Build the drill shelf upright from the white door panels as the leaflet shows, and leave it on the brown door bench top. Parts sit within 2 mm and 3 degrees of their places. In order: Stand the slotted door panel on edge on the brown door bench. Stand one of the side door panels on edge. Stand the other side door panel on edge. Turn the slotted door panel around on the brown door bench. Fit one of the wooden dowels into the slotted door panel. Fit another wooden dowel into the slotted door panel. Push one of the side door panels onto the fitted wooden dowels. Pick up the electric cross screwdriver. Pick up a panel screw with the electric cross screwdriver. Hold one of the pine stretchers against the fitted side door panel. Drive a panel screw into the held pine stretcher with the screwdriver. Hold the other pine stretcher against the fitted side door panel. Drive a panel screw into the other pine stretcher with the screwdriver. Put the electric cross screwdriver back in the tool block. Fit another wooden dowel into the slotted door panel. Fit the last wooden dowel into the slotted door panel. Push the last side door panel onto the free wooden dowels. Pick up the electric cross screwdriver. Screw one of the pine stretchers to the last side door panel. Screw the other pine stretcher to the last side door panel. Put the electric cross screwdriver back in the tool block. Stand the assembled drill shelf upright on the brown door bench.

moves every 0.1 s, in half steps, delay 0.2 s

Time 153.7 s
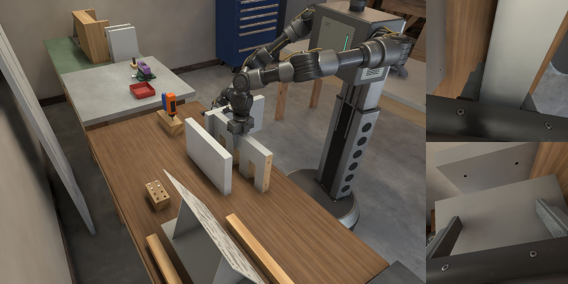C537 R496713567480501402501600501110e558669662 L527705518501600499585500553035e581610504

R528496454496490499500
R530494454509490506500
R528494454514490510500
R528494456512490510500
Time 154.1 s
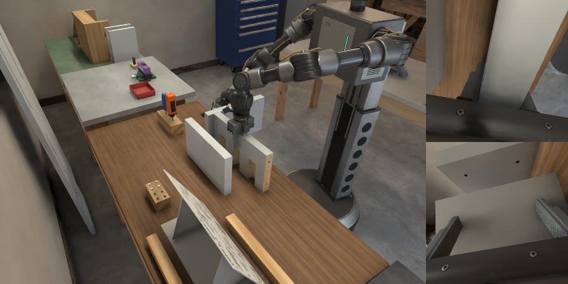C537 R497713567480501402501600501110e559670660 L527705518501600499585500553034e580610505

R530494454500490502500
R531496451487490494500
R530496454480490492500
R528496454486490492500
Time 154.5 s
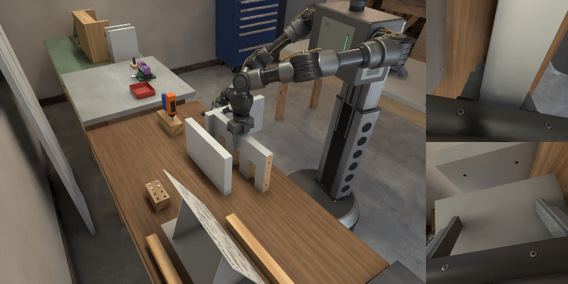C537 R497713566480501402501600500110e558669662 L527705518501600499585500553035e581610504

R528496456498490498500
R528494454509492504500
R528492454514492510500
R528492454512492510500
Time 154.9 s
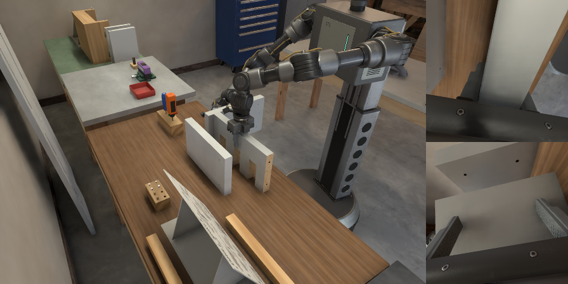C537 R497713566480501402501600501110e559670659 L527705518500600499585500553034e580610504

R530494452500490502500
R531494451491490498500
R530494454496490499500
hold
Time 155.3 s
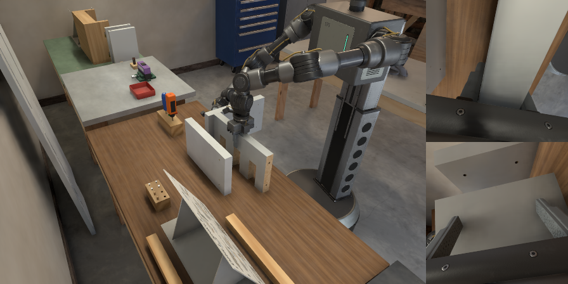C537 R497713566480501402501600500110e559670662 L527705518501600499585500553035e581610503

hold
R525494459 L488496533
R524496463 L488496531
R521496470 L491498526
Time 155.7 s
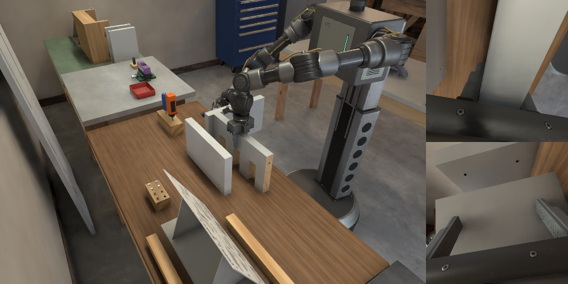C537 R497713566480500402500600500110e559670661 L527705518501600499585500553035e581610504

R516496479 L492498520
R510498488 L494498513
R504498499 L498498509502504502540
R496498513 L499498504
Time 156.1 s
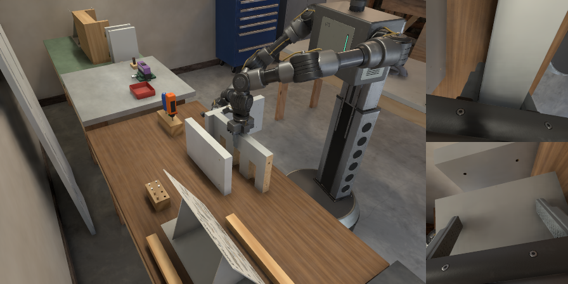C537 R497713566481500402500600500110e559670660 L527705518501600499585500553035e581610504

R487498529 L500498502502504502540
R477498541 L501498496500502502540
R476498537 L500500498500502502529
R481498528 L500500498
